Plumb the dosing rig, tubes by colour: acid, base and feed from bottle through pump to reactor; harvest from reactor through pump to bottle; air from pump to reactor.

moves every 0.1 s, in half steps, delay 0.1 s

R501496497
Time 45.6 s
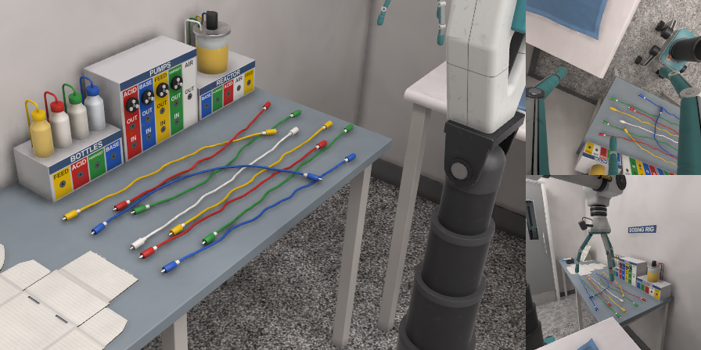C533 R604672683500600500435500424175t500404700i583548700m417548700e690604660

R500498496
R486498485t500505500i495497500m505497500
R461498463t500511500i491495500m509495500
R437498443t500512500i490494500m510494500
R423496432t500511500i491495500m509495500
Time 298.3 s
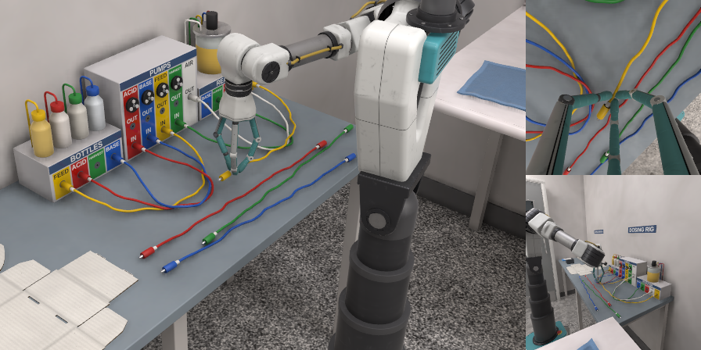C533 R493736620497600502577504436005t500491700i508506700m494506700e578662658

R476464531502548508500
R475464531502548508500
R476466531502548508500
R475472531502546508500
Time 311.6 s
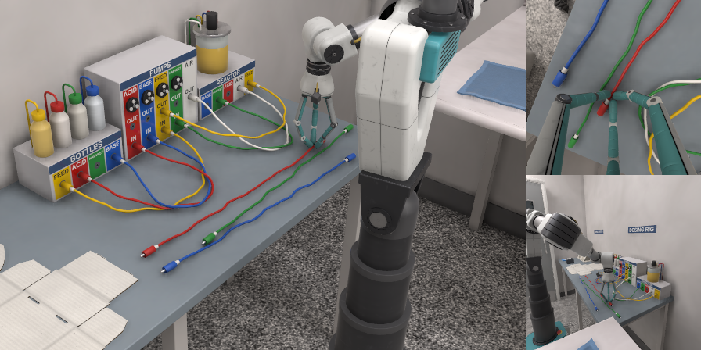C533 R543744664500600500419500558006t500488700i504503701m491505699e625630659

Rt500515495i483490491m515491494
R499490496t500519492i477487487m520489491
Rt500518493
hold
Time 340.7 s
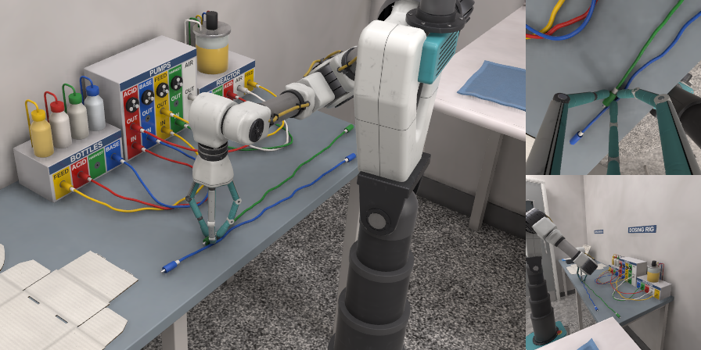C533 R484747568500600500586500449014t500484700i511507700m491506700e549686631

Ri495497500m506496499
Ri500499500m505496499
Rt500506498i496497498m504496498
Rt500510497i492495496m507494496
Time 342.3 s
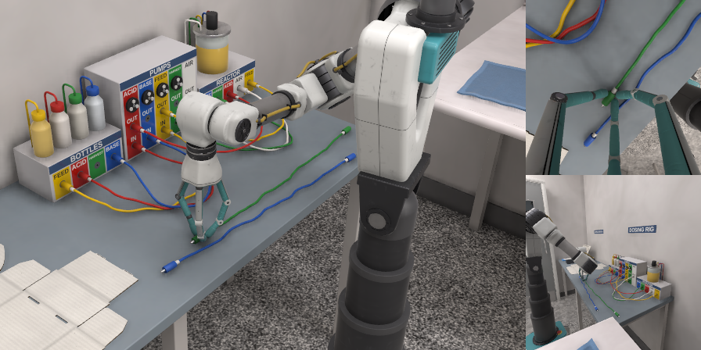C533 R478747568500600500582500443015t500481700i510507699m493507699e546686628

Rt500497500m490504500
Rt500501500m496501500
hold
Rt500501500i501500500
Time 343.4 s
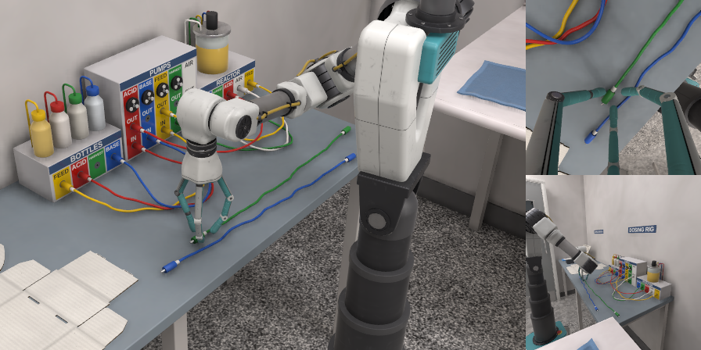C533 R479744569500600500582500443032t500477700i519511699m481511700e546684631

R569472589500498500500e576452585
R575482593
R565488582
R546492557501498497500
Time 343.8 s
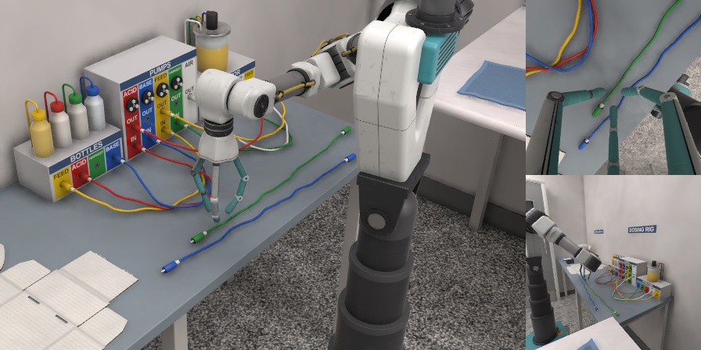C533 R491740584499600500582500443032t500477700i519511699m481511700e559677644

R524494530
hold
hold
hold
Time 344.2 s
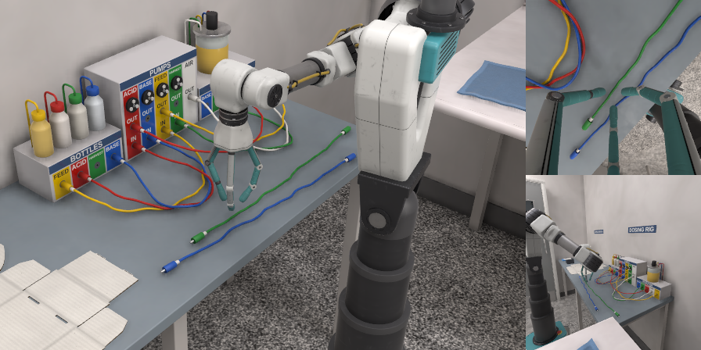C533 R494739589500600500583500444032t500477700i519511699m481511700e563675647

R487504481t500502500i498499500m501499500
R475510462501502502500t500504499i497498499m504497499
R455520435t500508498i491495498m510494497
R444528417501504502500t500501500i500499500m501499500
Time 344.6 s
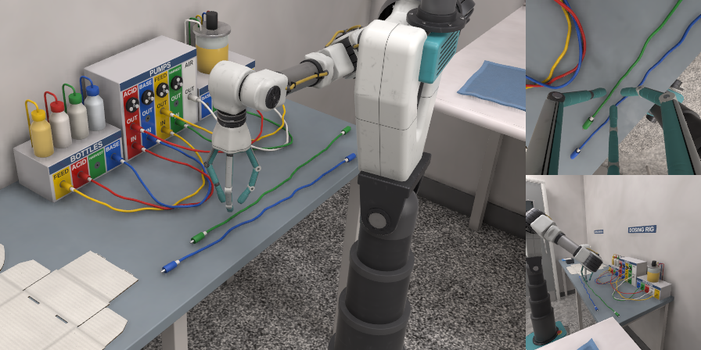C533 R490741584500600500582500443022t500482699i516509698m486508698e558677644

R445536421t500498501i502501501m497502501
R456538436
R475534462500502500500
R489528480t500503500i498499500m502499500
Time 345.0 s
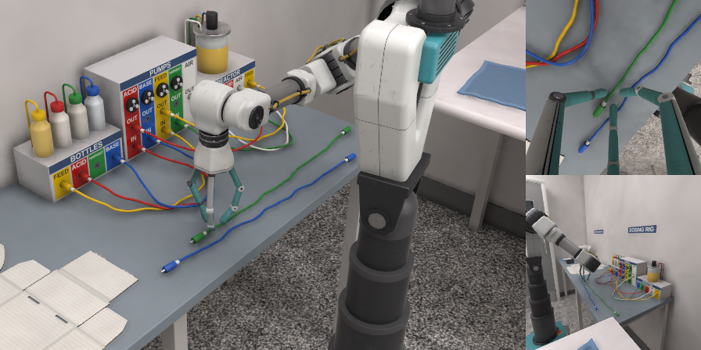C533 R483746574500600500582500442027t500480699i517510699m483510699e549682635

R498518492t500505500i497498500m504498500
R501510496t500505500i497498500
R501504497t500505500i497498500m504498500
Rt500505500i497498500m503498500
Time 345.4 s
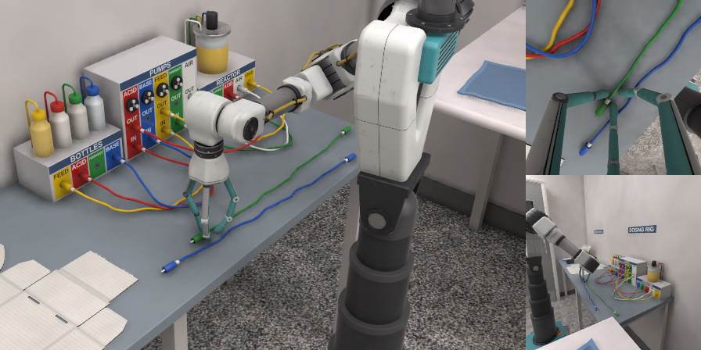C533 R482749572500600500581500442018t500486699i514508699m487508699e549683634

Rt500505500i497498500m503497500
Rt500505500i497498500m503498500
Rt500505500i496498500m503498500
R504502499t500505500m504498500
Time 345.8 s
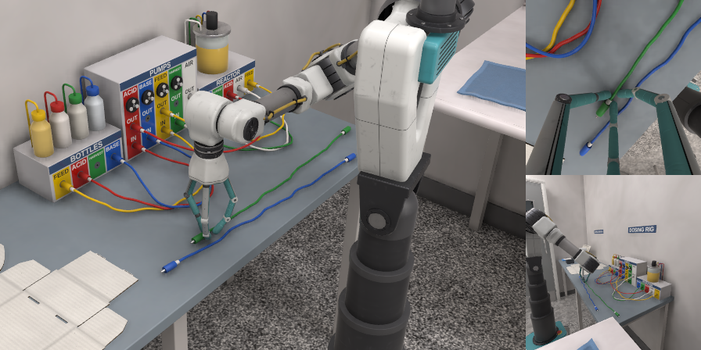C533 R481749572499600500581501442011t500489700i512507700m490507699e549683634

R504488499t500506500i496497500m499500500
R504472499t500507500i495497500
R501456497t500508499
R501450497t500503499i494496499m499498500
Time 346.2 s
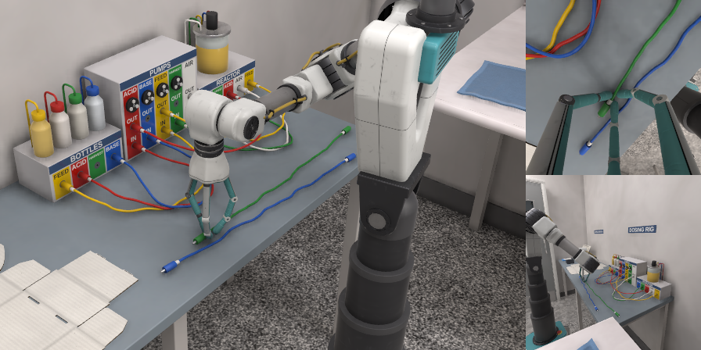C533 R482746572500600500581500442010t500492701i511507701m490509700e548682634

R501462497t500502498i493495498
Rt500506498i495496498m500496500
Rt500511497i491494496m506494498
Rt500511497
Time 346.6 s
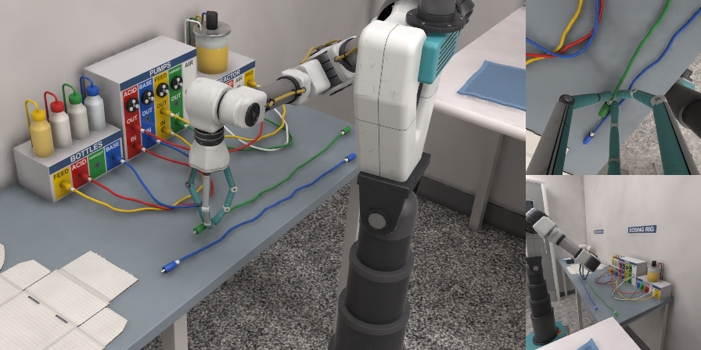C533 R482741572500600500581500442009t500492701i510507701m491509700e547681635

Rm505494497
hold
R496494499500504500500i491493496m505493497
R489488506501510502500t500510496m506493497
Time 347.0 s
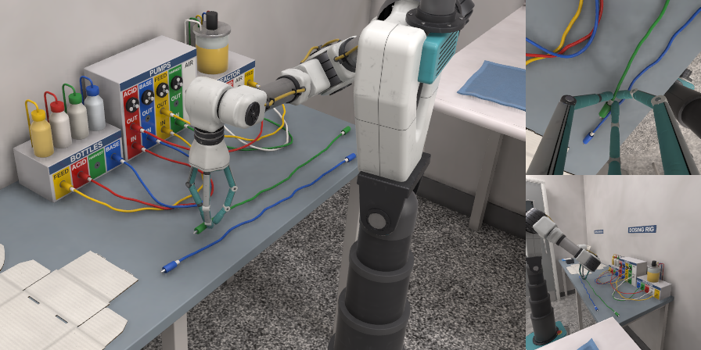C533 R482741572500600500581500442008t500493701i509507701m491509699e547681635

R477478514501520502500e492488507
R466468524503532501500i490493495e482472516
R456458531503542501500t500511496m506492497e476466516
R450454535503548503500e470454523
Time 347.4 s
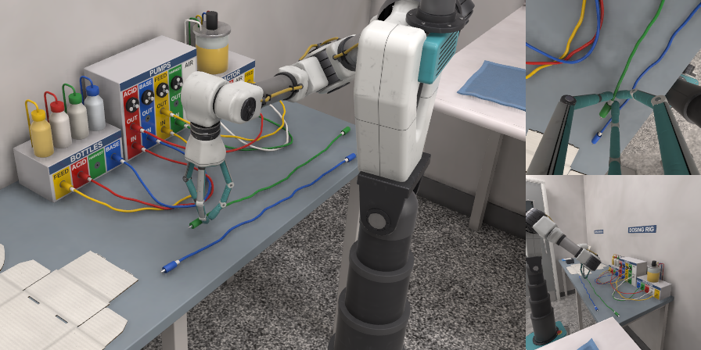C533 R478738575499600501573501432008t500493700i509507700m491509699e544677636

R447452538501550504500i489492496m507492497e471454522
R447452538501550504500e474460517
R445458539501550504500t500511496e479474507
R445466539501552504500i488492495m507491496e478468509
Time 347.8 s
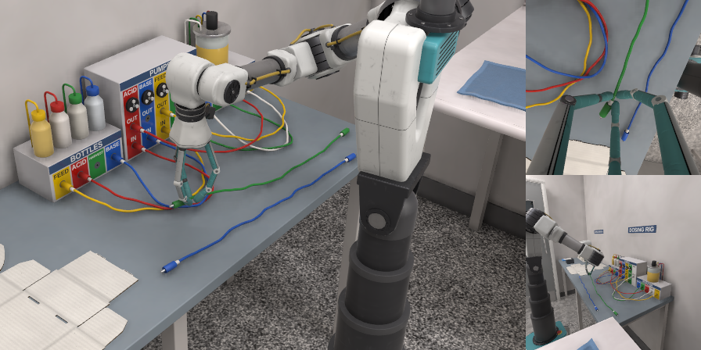C533 R469730582498600502552503414007t500494700i509507700m492509699e539671639

R443476540501552504500t500512496m508491496e478466511
R442486542501552504500e480472509
R442494542499550504500
R442496542500550506500
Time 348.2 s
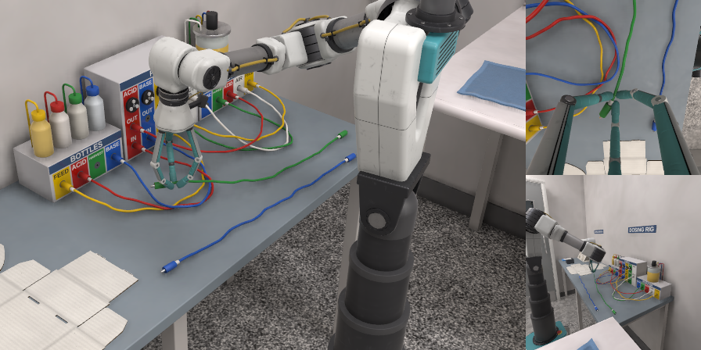C533 R459727589497600503524504403007t500494700i509507700m492509699e535667639

R442498542500550506500i487491494m509490496
R442504542502550506500t500513495
R442512542501550504500
R444520541500550506500i486491494
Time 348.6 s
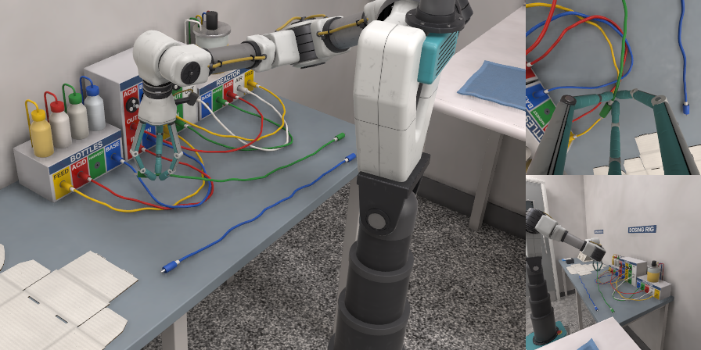C533 R448728598495600504492504400007t500494700i509507700m492509699e532667637

R443528540500550506500m509490495
R447534538500550506500m510490495
R445534539500550506500t500514495i485490494
R445536539500550506500m509489496
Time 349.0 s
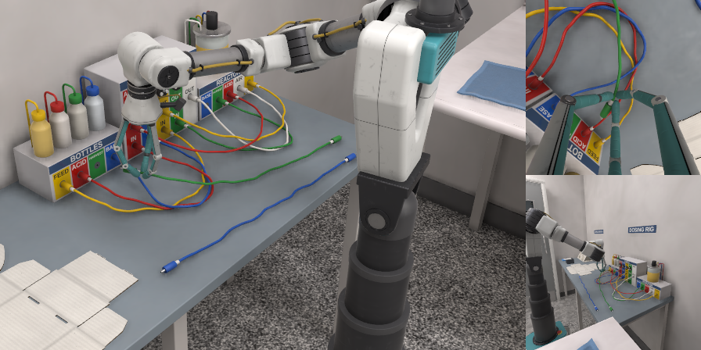C533 R440732604494600505467503406006t500494700i509507700m493510698e529669633

R446536541500546506500
R447538538500536506500
R452534535499524504500m507489496
R463528527
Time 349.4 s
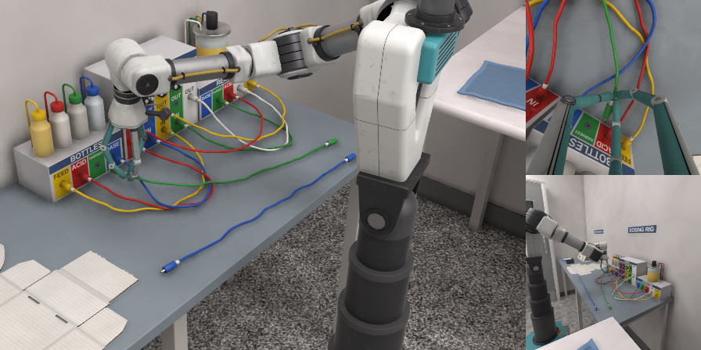C533 R430740611493600506444501417005t500494700i509506700m496510698e525670628

R476518516501506502500
R488510508
hold
Ri485491493
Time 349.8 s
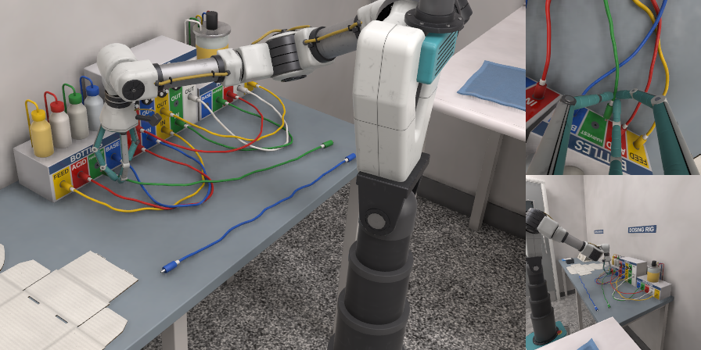C533 R427742614492599507442501419005t500494700i509506700m497510698e523669626

Ri485490493
Rt500515494i484490493m506489496
Rt500511496i489493495m500492499
Rt500509497i492495497m496494501
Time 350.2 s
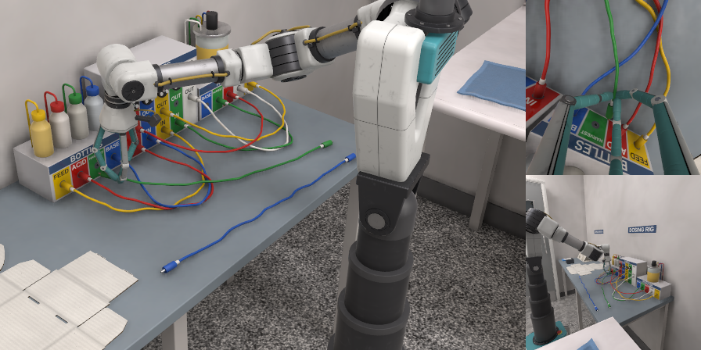C533 R427742614492599507442501419003t500494700i509506700m500508696e523669626

hold
hold
Rt500509497
hold
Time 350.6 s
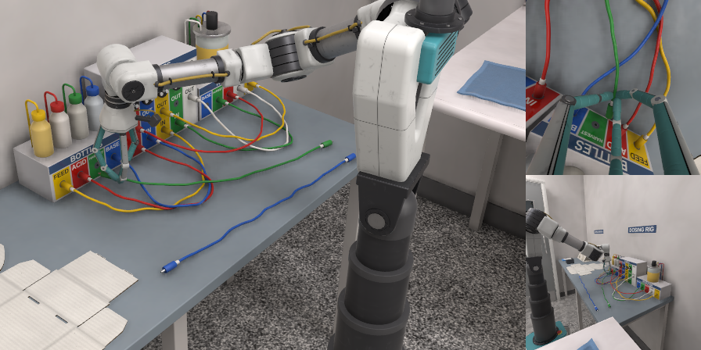C533 R427742614492599507442501419004t500494700i509506700m500508697e523669626

R502496499
R501496504500504500500
R501496508498506501500
R499494515498512501500
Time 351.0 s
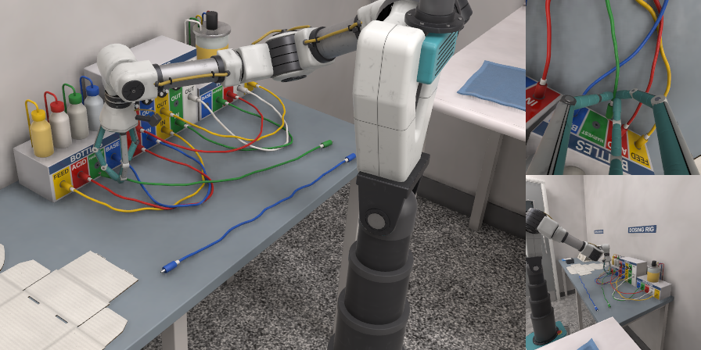C533 R427742615492599506440500420004t500493700i509506700m500508697e523669626

R498494520498514501500
R499492517499514503500
R500494513499510503500
hold
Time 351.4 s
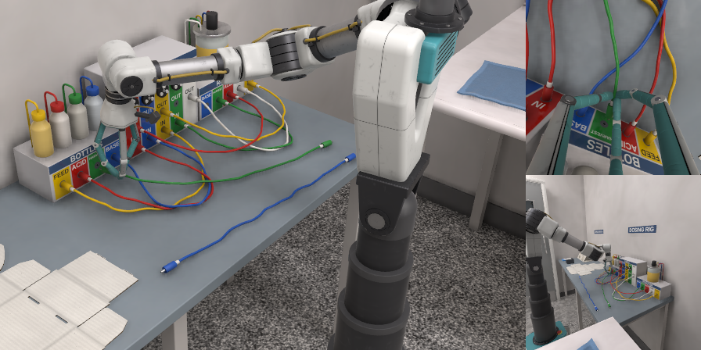C533 R426742618492599506435499424004t500493700i509506700m500508697e523669627

hold
R500498500
hold
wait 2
R501496497
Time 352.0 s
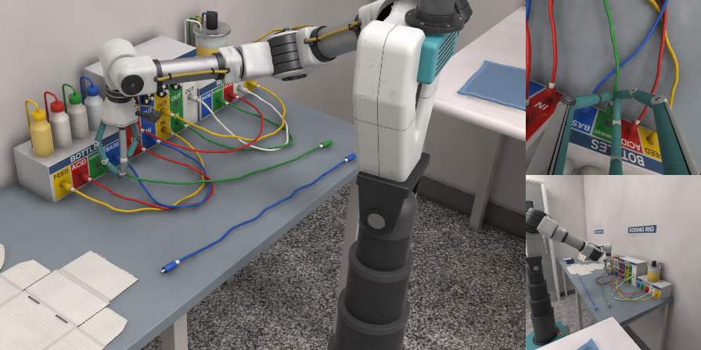C533 R426741618491599506434499425004t500493700i509506700m500508697e524669627

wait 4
R499496498502500499500
R497496497
R495494497502502499500
R495494497
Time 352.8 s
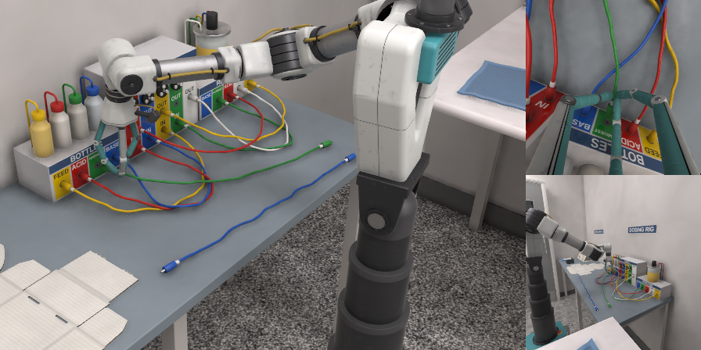C533 R426741618492599507434499425004t500493700i509506700m500508697e523669627

hold
hold
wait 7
R499498498
R497500499
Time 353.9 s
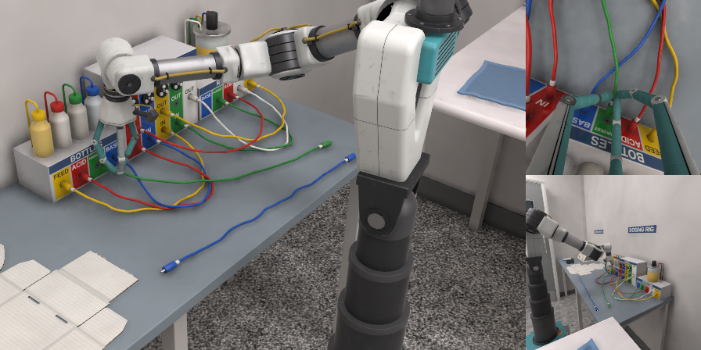C533 R425741619492599507433500425004t500493701i509506700m500508697e522668626

R492498502500498500500
R490498503
R489496504503498501500
R492496501503496503500
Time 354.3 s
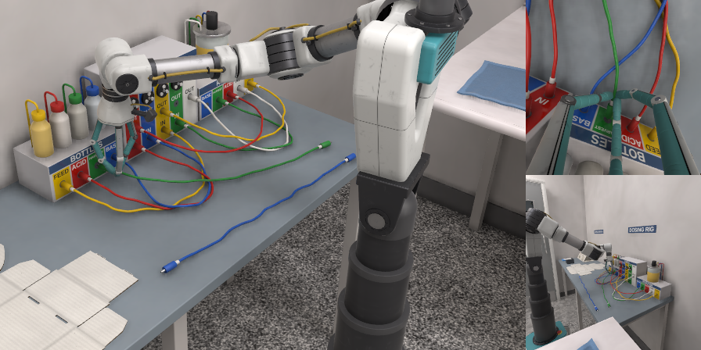C533 R424741619492599507434500425004t500493701i509505700m500508697e521668626

R492494496506492506500
R491496492509486510500t500511496i490494496m497493500
R492496488513482513500t500512495i488493495m499493499
R493496484514480512500t500513495i487492495m500492499
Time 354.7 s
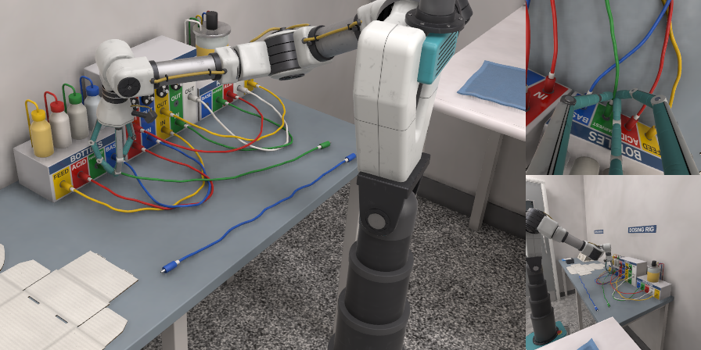C533 R423741618487598511440501420004t500493700i509505700m500508696e522669626

R494496487512484511500t500515495i486492494m502491498
Rt500516494i484491493m503491497
hold
hold
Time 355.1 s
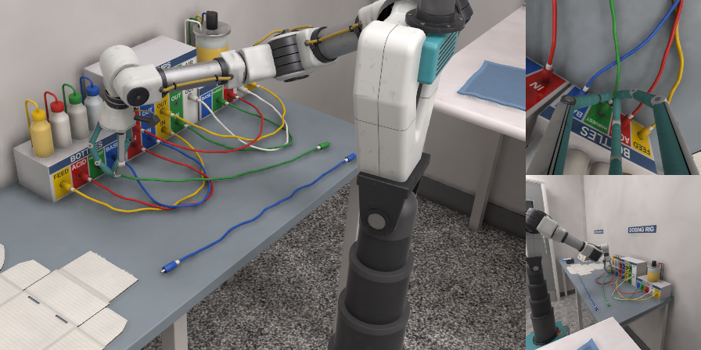C533 R422741617483597514445502417003t500493701i509506700m500507696e524670627

hold
R493498504t500524490i474485487m513485492
R490498509t500534483i461477477m526478483
R487498513t500537481i458475474m529476480
R484494516m526477482
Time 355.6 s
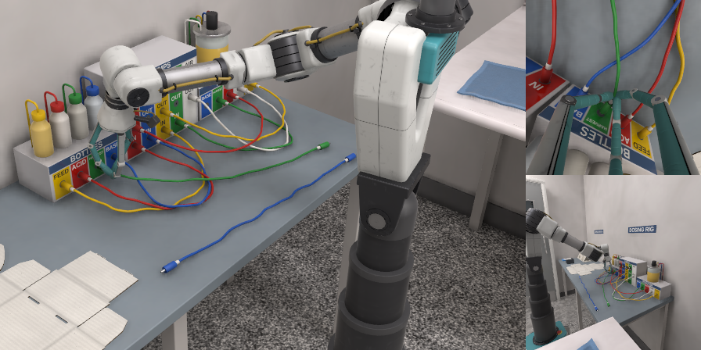C533 R422741617483598514445502417002t500494700i509505700m504506694e524670627

R482494514
R482492514
R483492514
hold
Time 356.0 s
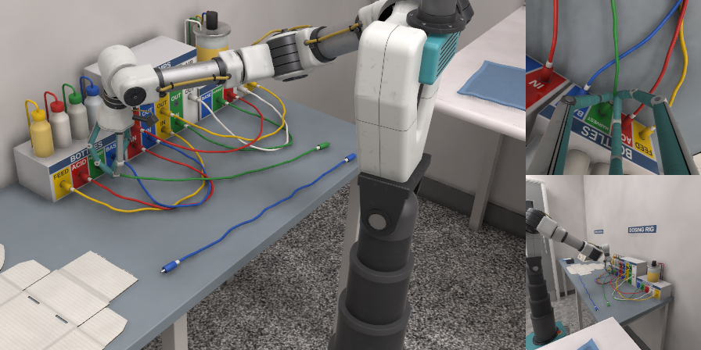C533 R421741619483598514445502417002t500494700i509505700m504506694e523669626

hold
R494496502t500533483i461478477m522480485
R501498496t500527488i469482484m514484492
R506498492t500522491i475485488m508487495
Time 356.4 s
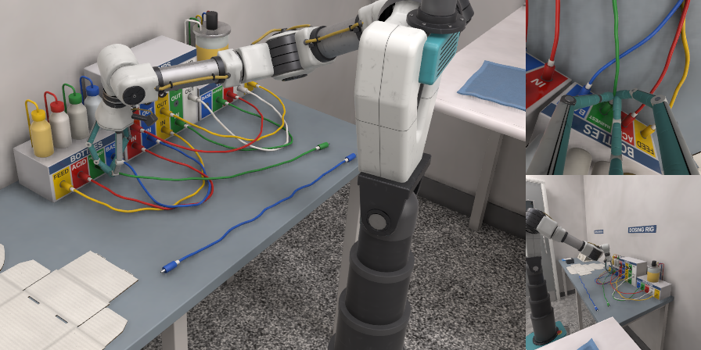C533 R421741619483598514445502417002t500494700i509505700m504506694e523669627

R508498491t500519492i479488490m505489497
Rt500512496i488493495m496495501
Rt500511496i490494496m494496502
hold
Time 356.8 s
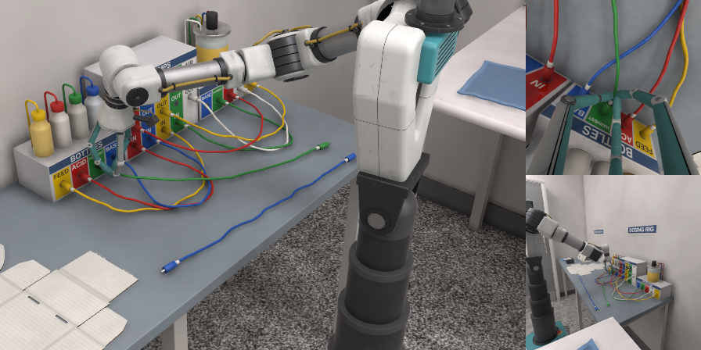C533 R421741618482597514445502417003t500493700i509506700m503506694e524670627

R503500495t500511496
hold
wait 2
R501498496t500509496i491495496m494497502
Rt500500498i498499498m489501504
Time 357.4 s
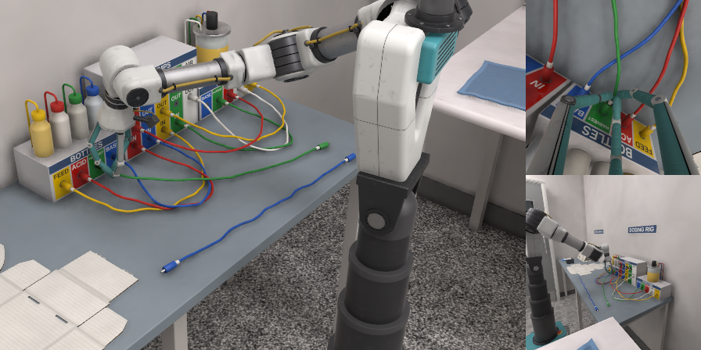C533 R421741618482597514445502417003t500493701i509506700m503506695e524670627

R499496498t500490499i506503500m483504505
R501494497t500487499i509504500m481505505
R504486499t500488500i509504500m481505504
R510476499500504500500t500495500i504502500m491502501
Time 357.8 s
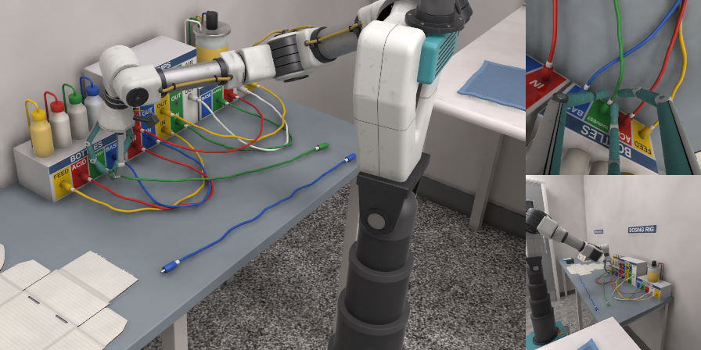C533 R421741618482597514445502417026t500480699i517509700m484510699e524670627

R528460503498512501500
R549450507494522500500m501500500
R570446515492532501500e551500546
R583448523490540501500
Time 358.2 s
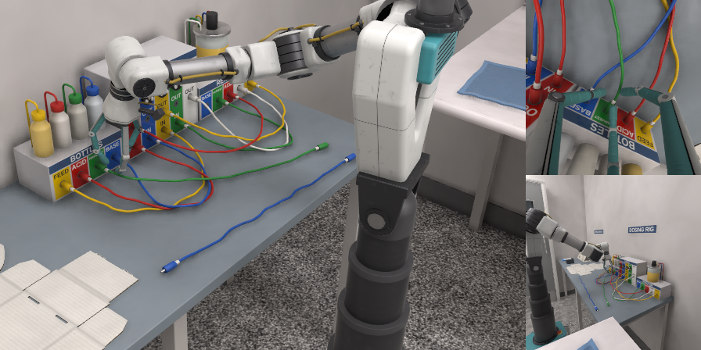C533 R429733619483598513434499424029t500479699i518510699m481511700e529670632

R593450526490544501500
R595454528489546499500
R595460528489548499500
R595472528489548499500
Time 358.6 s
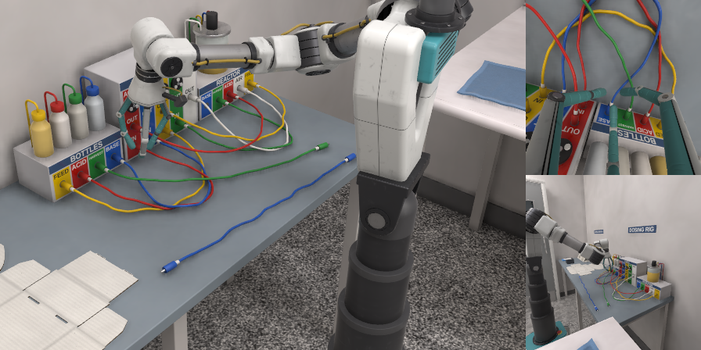C533 R445726624486598511417494444029t500479699i518510699m482511700e541671640

R597488527489548499500
R597500527491548499500
R598510529491548497500
R598514529491548497500
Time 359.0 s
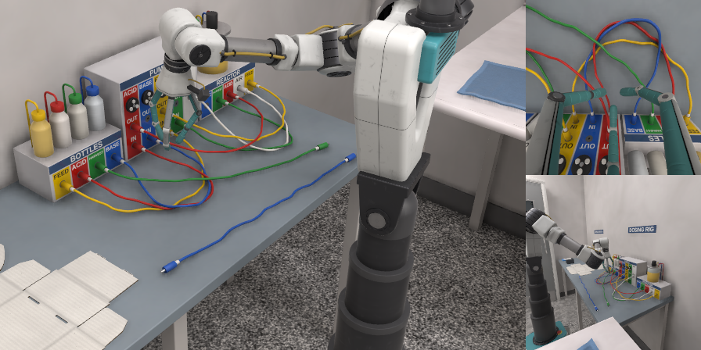C533 R461726629489599509405492470029t500479699i518510699m482511700e554675644

R598516529491548497500
R600516528493548498500
R598516529493548498500
R598516529493548498500
